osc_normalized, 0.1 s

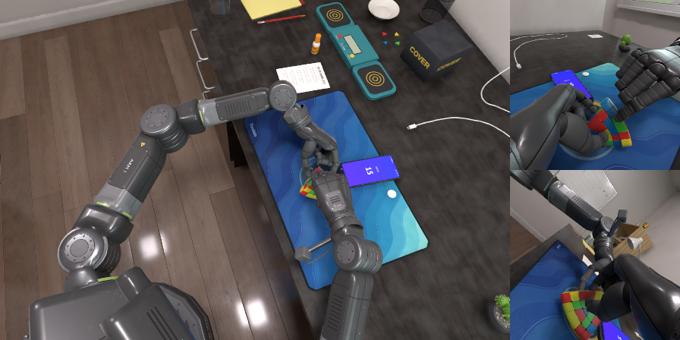R 671 226 70, 20 54 -82, -2 84 55, 6, tips 14 30 124, 16 57 125, 7 44 68, -10 41 61, -22 40 55. L 698 257 41, -23 -64 -73, -92 39 -5, 23, tips 16 -21 124, 15 -74 125, 6 -44 68, -10 -41 60, -21 -40 54. Camera 414 0 801, 16 38 -91, 94 -33 2

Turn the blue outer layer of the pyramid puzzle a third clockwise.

[0.013, 0.011, 0.002, -0.007, 0.074, -0.060, 1.00, 0.000, 0.000, 0.000, 0.000, -0.010, 0.000, 0.000, 0.000, 0.000, -0.001, 0.000, -0.008, 0.000, 0.000, 0.000, 0.004, 0.008, -0.023, 0.000, 0.000, 0.000, 0.86, 0.000, 0.000, 0.000, 0.000, 0.000, 0.000, 0.000, 0.000, 0.000, 0.000, 0.000, 0.000, 0.000, 0.000, 0.000]
